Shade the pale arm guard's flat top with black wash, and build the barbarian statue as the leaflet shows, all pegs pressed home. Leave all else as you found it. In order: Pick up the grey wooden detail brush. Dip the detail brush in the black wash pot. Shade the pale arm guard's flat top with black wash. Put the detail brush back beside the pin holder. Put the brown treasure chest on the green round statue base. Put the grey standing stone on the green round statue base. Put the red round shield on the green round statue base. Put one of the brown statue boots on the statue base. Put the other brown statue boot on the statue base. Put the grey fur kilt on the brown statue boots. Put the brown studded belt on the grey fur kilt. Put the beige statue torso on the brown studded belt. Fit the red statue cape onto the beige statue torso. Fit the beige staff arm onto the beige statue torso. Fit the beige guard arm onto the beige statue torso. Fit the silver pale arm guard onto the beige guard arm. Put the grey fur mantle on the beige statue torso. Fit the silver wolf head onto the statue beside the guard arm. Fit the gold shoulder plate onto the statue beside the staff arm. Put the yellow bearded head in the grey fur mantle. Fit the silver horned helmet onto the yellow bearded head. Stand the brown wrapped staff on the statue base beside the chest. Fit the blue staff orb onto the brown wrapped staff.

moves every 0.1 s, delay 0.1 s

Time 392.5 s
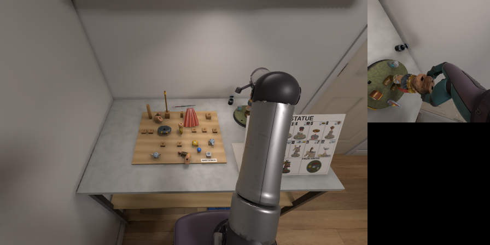C548 R600645432554584504492500600037t515520624i524571626m506572625r490543556l478542551e550562327

Rt501518496i499491498m500492498
Rt500505499i500497499m500498499
Rt500499500i500501500m500501500
Rt500497500i500503500m500503500
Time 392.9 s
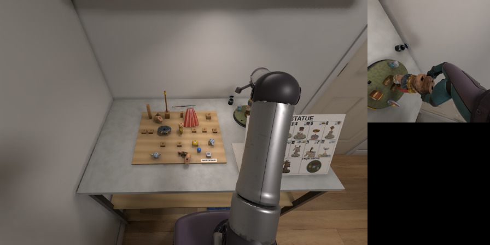C548 R600645432554584504492500600038t514519624i524572625m506572625r490543556l478542551e550562327

Rt500495500i500506500m500505500
Rt500492500i500511500m500510500r500499502l500500503
Rt501494500i500508500m500507500r500498506l500499504
Rt501497500i500504500r500498504l501498506
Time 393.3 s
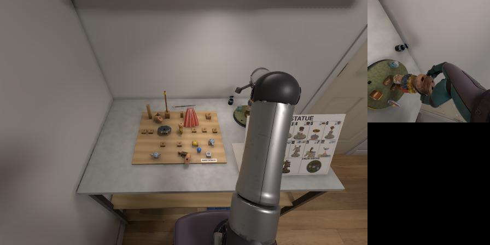C548 R600645432554584504492501600053t514513624i524580626m506580625r490543557l478542552e550562327

Rr500498506l501499503
Rt500501500i500499500r500499505
Rl500500502
R500500499
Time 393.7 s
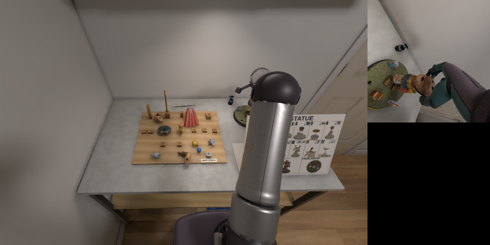C548 R600645432554584504492501600055t515512624i524582626m506582625r490540565l478540557e550562327

Rr500500501
R500495498
R500488498l501499501
R500475499500501500500
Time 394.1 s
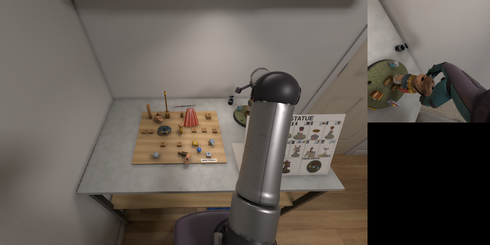C548 R600644432554584504492501600055t515512624i524582626m506582625r490540566l478540558e550562326

R499468499500503501500
R494468500500506503500
R487477500500510505500
R476490501501513507500
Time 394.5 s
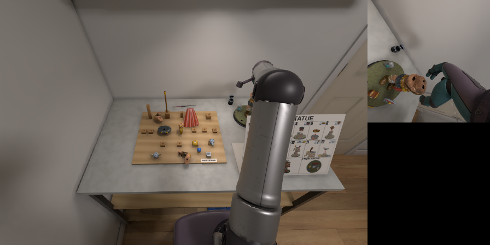C548 R599635432552585501497500600055t515512624i524582626m506582625r490540566l479539559e548559325

R467501501502516508500
R459509501502518509500
R455512501503520510500
R453513502503520510500
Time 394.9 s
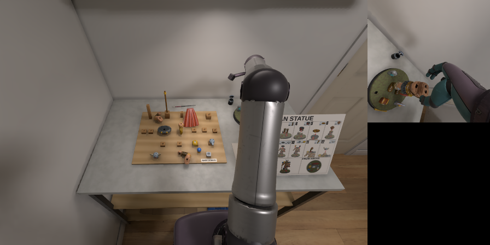C548 R588636432543590494515499599055t515512624i524582626m506582625r490540566l479539559e538561327

R452513501504521510500
R452513501505521509500
R452513500505521509500
R453514500506521509500
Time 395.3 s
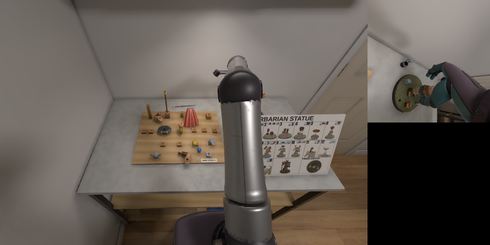C548 R570641432529595490541497591055t515512624i524582626m506582625r490540566l479539559e526564329

R453514501506521509500
R453514500507521508500
R452513500508520508500
R452514500508520507500
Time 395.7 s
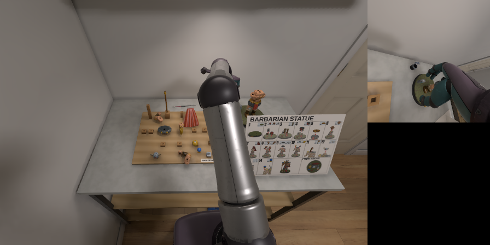C548 R555646433518598491560496580055t515512624i524582626m506582625r490540566l479539559e515568330

R453514500508521507500
R453515500508521506500
R452514499509521506500
R452514499510521505500
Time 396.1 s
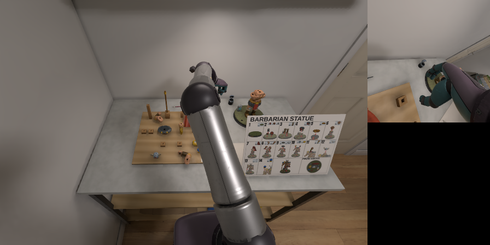C548 R539651433509600497578495563055t515512624i524582626m506582625r490540566l479539559e505574331

R452514499510521504500
R452514499510520504500
R453514499510520503500
R455513499510519503500
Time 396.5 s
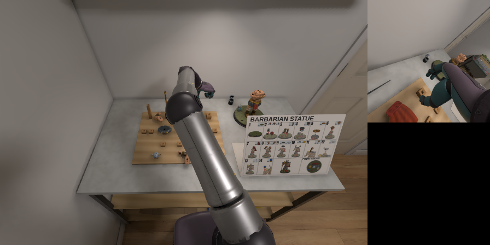C548 R522656434504600508591493542055t515512624i524582626m506582625r490540566l479539559e495582330

R459513499509518502500
R469515498508515502500
R479517498506513501500
R489518498505509501500
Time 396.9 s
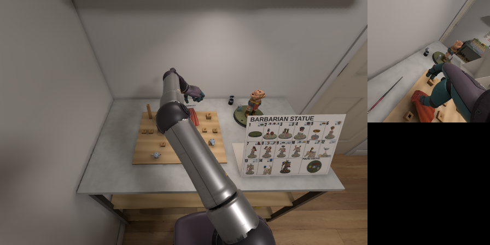C548 R509661434505598517597492522055t515512624i524582626m506582625r490540566l479539559e489591331

R495516499504507500500
R499512499
R501508499
R501503499
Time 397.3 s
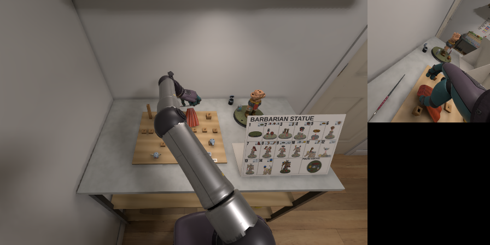C548 R507666434506598521599491514055t515512624i524582626m506582625r490540566l479539559e488596332

hold
hold
hold
hold
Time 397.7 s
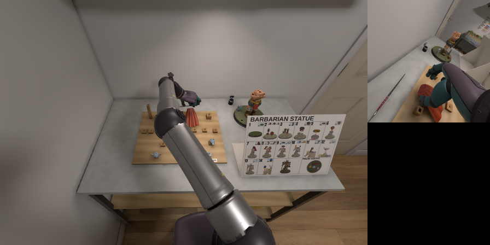C548 R507667434506598521599491514055t515512624i524582626m506582625r490540566l479539559e488596332

hold
R502499499
hold
hold
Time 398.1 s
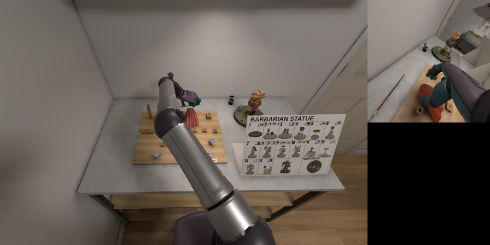C548 R507667434506598521599491514055t515512624i524582626m506582625r490540566l479539559e488596332

hold
hold
Rt500499500i500502500m500498500
Rt500494501i498508501m499487495
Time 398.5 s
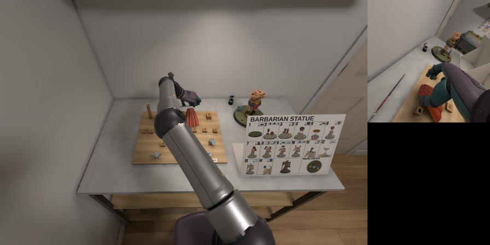C548 R507667434506598521599491514055t515512624i524582626m506582625r490540566l479539559e488596332

Rt500485501i495517501m499468477
Rt500480499i494518499m500465458
Rt500482498i494515497m501477461
Ri496507497m501492476
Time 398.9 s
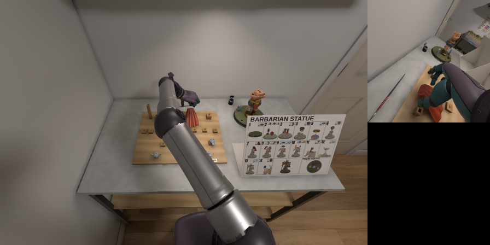C548 R507667434506598521599491514065t515492624i518600626m505545586r490540566l479539559e488596332

hold
Rm500500494
hold
hold
